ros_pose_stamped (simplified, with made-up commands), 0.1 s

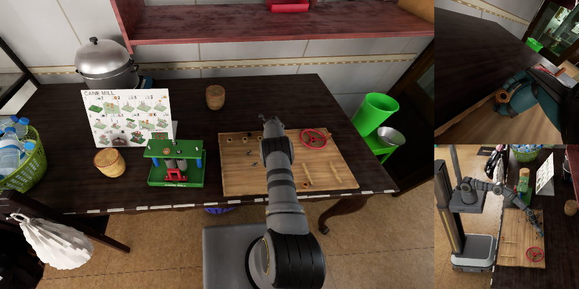R 684 -199 772, 32 12 -94, 36 -93 0, 37, tips 12 14 104, 18 64 105, 4 64 105. Base. Camera 15 153 1545, 61 -4 -79, -7 -100 0
pose: {position: {x: 0.6844, y: -0.1992, z: 0.7715}, orientation: {x: -0.968, y: -0.182, z: -0.172, w: 0.031}}
gripper: {position: 0.0370}
thumb: {thumb_x: 0.0121, thumb_y: 0.0144, thumb_z: 0.1044}
index: {index_x: 0.0180, index_y: 0.0640, index_z: 0.1053}
middle: {middle_x: 0.0038, middle_y: 0.0639, middle_z: 0.1054}
base: {forward: 0.0000, left: 0.0000, turn_left: 0.000}

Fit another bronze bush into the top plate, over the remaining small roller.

pose: {position: {x: 0.6845, y: -0.1992, z: 0.7717}, orientation: {x: -0.968, y: -0.183, z: -0.172, w: 0.031}}
gripper: {position: 0.0273}
thumb: {thumb_x: 0.0131, thumb_y: 0.0204, thumb_z: 0.1044}
index: {index_x: 0.0180, index_y: 0.0590, index_z: 0.1053}
middle: {middle_x: 0.0038, middle_y: 0.0589, middle_z: 0.1054}
base: {forward: 0.0001, left: 0.0001, turn_left: 0.000}
